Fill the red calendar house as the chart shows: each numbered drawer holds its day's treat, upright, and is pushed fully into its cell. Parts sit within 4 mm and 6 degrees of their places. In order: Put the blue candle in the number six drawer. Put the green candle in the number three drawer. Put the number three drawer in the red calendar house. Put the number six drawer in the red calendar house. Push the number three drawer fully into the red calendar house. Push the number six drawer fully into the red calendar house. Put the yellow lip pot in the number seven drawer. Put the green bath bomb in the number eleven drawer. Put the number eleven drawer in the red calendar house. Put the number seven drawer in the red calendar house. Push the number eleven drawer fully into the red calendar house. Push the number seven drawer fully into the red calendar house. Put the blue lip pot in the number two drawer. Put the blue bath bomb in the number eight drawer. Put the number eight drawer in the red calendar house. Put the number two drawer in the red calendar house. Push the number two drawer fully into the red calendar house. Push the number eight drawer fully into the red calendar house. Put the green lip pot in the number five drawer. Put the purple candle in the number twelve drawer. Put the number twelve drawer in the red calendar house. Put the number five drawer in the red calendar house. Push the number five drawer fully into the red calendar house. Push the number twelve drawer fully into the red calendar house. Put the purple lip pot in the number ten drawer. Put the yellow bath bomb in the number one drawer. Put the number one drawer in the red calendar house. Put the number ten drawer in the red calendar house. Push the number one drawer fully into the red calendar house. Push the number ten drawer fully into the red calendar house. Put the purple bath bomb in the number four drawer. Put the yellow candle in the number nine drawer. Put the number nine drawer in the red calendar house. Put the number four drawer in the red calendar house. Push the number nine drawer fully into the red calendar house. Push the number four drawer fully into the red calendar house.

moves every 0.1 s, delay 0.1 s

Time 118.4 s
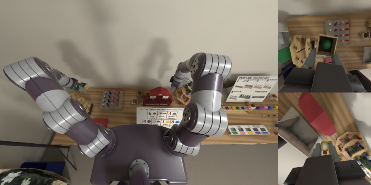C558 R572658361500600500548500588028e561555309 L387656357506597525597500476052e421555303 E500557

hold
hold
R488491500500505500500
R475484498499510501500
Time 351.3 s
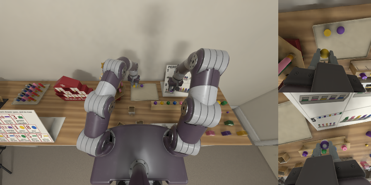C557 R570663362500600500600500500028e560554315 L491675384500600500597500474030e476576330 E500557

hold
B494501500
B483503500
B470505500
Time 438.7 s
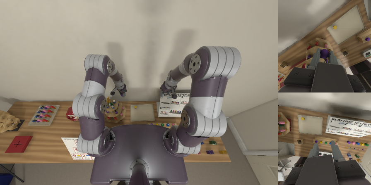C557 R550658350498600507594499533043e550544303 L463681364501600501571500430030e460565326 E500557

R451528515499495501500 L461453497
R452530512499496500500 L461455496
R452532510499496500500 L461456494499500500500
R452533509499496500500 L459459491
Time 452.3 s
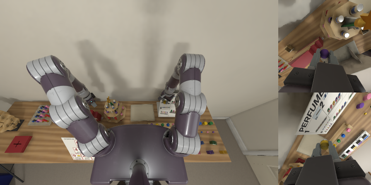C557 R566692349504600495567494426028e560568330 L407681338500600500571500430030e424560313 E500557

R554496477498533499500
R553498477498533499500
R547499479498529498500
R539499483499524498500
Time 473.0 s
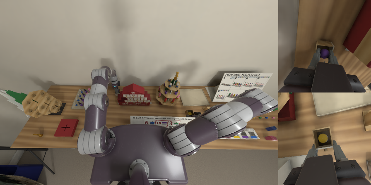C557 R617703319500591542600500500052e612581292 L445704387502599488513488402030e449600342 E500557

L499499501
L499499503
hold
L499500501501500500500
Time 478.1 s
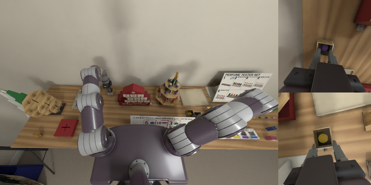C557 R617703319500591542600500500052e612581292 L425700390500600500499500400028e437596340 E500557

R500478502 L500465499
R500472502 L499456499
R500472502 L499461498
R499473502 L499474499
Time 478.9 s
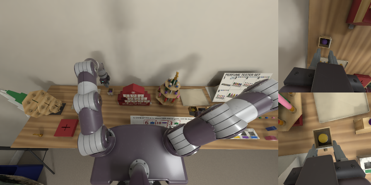C557 R617687321500591542600500500052e606566291 L425682390499600500499500400028e438583336 E500557

hold
hold
R499499499 B499500500
B492499500
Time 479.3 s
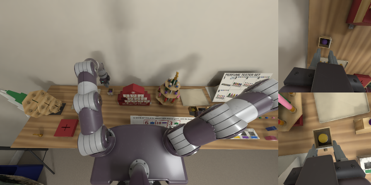C557 R617687321500591542600500500052e606566291 L425682390500600500499500400028e438583336 E500557

B479497500
B464495499
B452493499
B444491498
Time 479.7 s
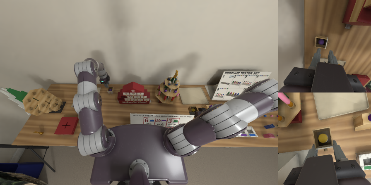C558 R617687319500591541600500500052e606566287 L425683388500600499499499400028e439582333 E500557

B440491498
B443492499
B449492499
B459494499
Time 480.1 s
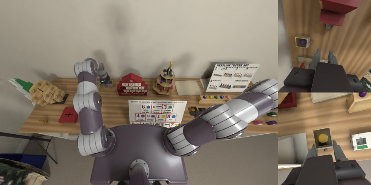C557 R617687321500591542600500500052e606566292 L425681390499600500499500400028e438583337 E500557

B473496499
B488498500
hold
hold
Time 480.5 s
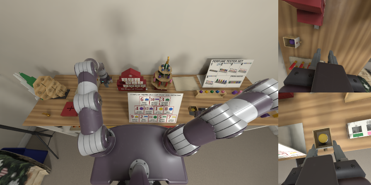C557 R617687322500590543600500500052e606566293 L425681391499600500499500400028e438583339 E500557

hold
hold
hold
hold
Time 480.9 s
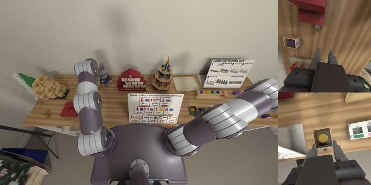C558 R617687320500591542600500500052e606566290 L425682390500600500499500400028e439583335 E500557

hold
hold
R499501499 L499502499
R499507498e500508500 L499507498e500509500
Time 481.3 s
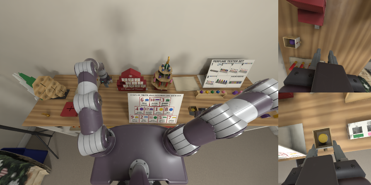C557 R617687321500591542600500500052e606566291 L425682390500600500499500400028e438583336 E500557

R500516498e500517500 L500516498e500518500
R500523499e500524501 L500523499e500524501
R500526500e502527502 L500526500e500526502
R499524500e501524501 L499524500e500524501
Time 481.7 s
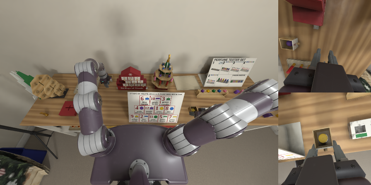C557 R617688321500591542600500500052e606567291 L425683390500600500499500400028e438583337 E500557

R499521499e500522500 L499522499e500523500
R499516499e498517499 L499517498e500519499
R499509499e497511499 L499509498e500513499
L500502499
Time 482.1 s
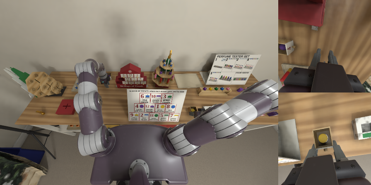C557 R617689320500591542600500500052e607567291 L425683390500600500499500400028e438583336 E500557

hold
R500499499
hold
L499499500500500500540
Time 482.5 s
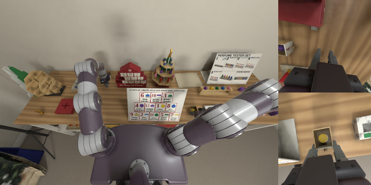C557 R617687321500591542600500500052e606566291 L425682390500600500499500400028e438583336 E500557

L498500506502491498540
L497500515504479495532
L496501521506472493500
L494500523506470493500
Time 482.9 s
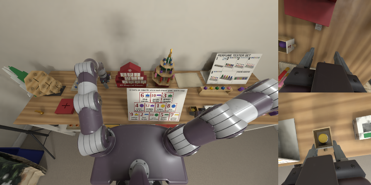C557 R617687321500591542600500500052e606566291 L424682393502600503513502401068e437585337 E500557

L494500524506469493500
L495500524507469493500
L495500524507469493500
L494499524507469493500
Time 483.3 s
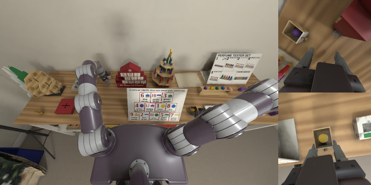C557 R617687321500591542600500500052e606566291 L423683403509599514555506417072e434590338 E500557

L493500524507470493500
L493500524507470493500
L494500523507469493500
L494499523507469493500
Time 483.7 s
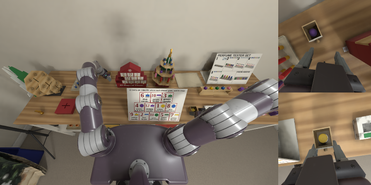C557 R617687321500591542600500500052e606566291 L420683413510596527586505449072e433596339 E500557

L494500519507469495500
L494502514508470496500
L496502507506478498500
hold
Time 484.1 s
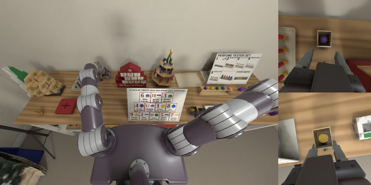C557 R617687320500591542600500500052e606566291 L418683421503592539600500492072e434598339 E500557

L500499499501498500500
hold
hold
L499509504
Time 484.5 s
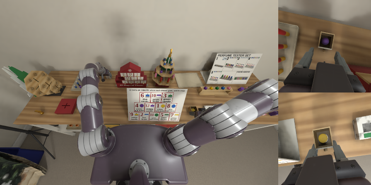C557 R617687321500591542600500500052e606566291 L417683422500591542600500501072e434597339 E500557

L500518510
L500524511
L500520510501500501500
L500513505
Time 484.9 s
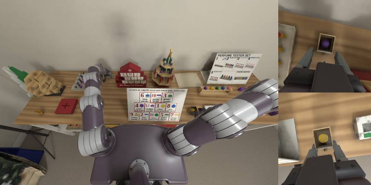C557 R617687321500591542600500500052e606566291 L417690426500591542600500500072e434608341 E500557

hold
hold
L500499499500500500460
L500500499500500500460
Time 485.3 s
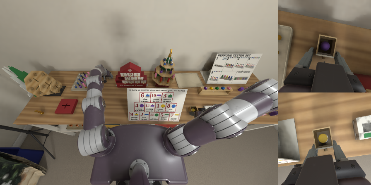C557 R617687320500591542600500500052e606566291 L417693427499591542600501500072e435614341 E500557

L499499499500500500460
L499499499500500500490
L499499499501500500490
L500499499501500500490
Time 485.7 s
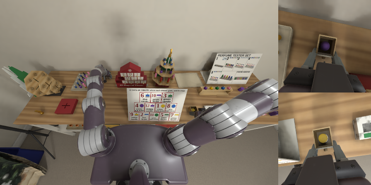C557 R617687321500591542600500500052e606566291 L417693427499591542600501501052e435614341 E500557

hold
hold
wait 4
L500499498
hold
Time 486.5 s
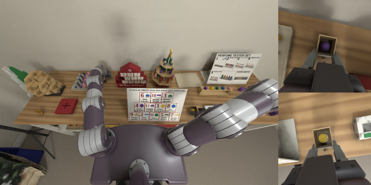C557 R617687321500591542600500500052e606566291 L417693427499590543600501501052e435614341 E500557

hold
hold
L500489499
L500478499499501499500
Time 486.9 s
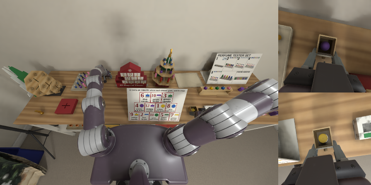C557 R617687321500591542600500500052e606566291 L417693427499590543600501501052e435613341 E500557

L500470499
L500468499
L500466499
L500465499
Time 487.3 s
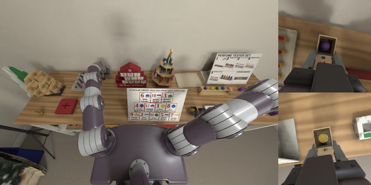C557 R617687320500591542600500500052e606566291 L417684427500591542600500500052e435605341 E500557

L500467499
L499471498
L499481499
hold
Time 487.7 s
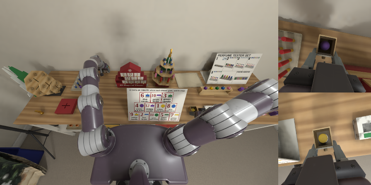C557 R617687321500591542600500500052e606566291 L417669427500591542600500500052e435595340 E500557

hold
hold
B499500500
B492504500
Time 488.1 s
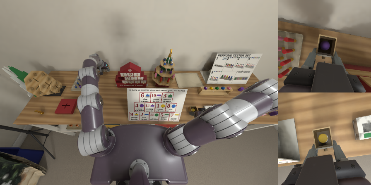C557 R617687320500591542600500500052e606566291 L417668427500591542600500500052e435595339 E500557

B480512500
B467520500
B457525500
B452528500
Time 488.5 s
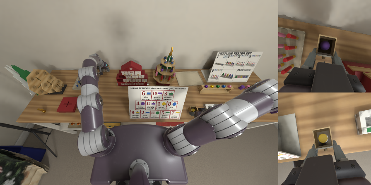C558 R616688319500591542600500500052e605566288 L417668426500591541600500500052e433594337 E500557

B452528500
B458525500
B468519501
L501500501 B482510501
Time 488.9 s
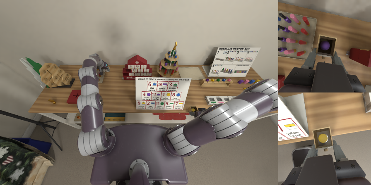C557 R617687321500591542600500500052e607566292 L418668428501591542600500500052e436595341 E500557

B494508500
B500517500
B501532500
B500542500
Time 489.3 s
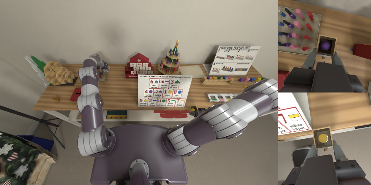C557 R616688321500591542600500500052e604566291 L417667428500591542600500500052e433595340 E500557

B500541501
B500531501
hold
hold
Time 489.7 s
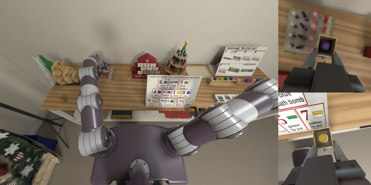C557 R619686321501591542600499500052e609566291 L419668427501591542600499500052e438594340 E500557

hold
hold
hold
hold
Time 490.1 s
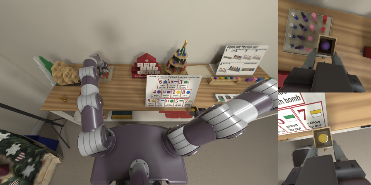C557 R616688320500591542600500500052e604566291 L417667427500591542600500500052e433594339 E500557

hold
hold
hold
hold
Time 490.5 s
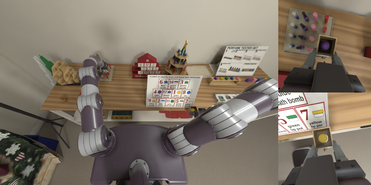C557 R617687321500591542600500500052e606566291 L418668427500591542600500500052e435594339 E500557

R499497499500501500500
R501491500500506500500
R503485501500512500500
R504482501500515500500
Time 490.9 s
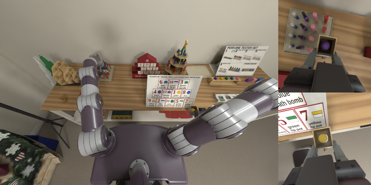C557 R617686321502591542600500497052e605565291 L417668427500591542600500500052e435594339 E500557

R504481501500515500500
R505481502501515500500
R504481501501515500500
R504481501500515500500
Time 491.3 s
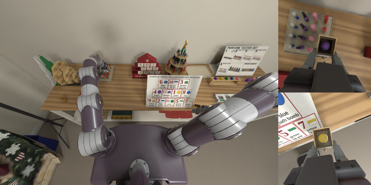C557 R619679322511591541597500475052e599558290 L418668427500591542600500500052e435594339 E500557

R504481501500515500500
R505481501500515500500
R504481501500515500500
R504481501500515500500
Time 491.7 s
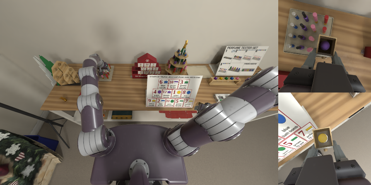C557 R621672322519591538590500457052e592552290 L418668427500591542600500500052e435594339 E500557

R504480501500515500500
R504478502500515500500
R503476505500515500500
R499472510500513500500
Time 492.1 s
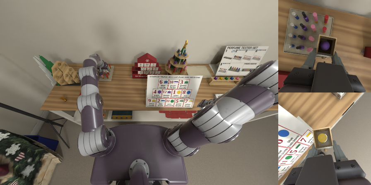C557 R623663323527591532576500436052e584546288 L417668427500591542600500500052e435594339 E500557

R496468515500511500500
R494468520500507500500
R491469523
R489472525501499500500
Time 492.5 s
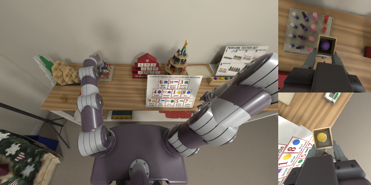C557 R622650329532591527565499424052e574540287 L418668427500591542600500500052e435594339 E500557

R487473526501497500500
R487473526500496500500
R487472527500495500500
R487472527501495500500
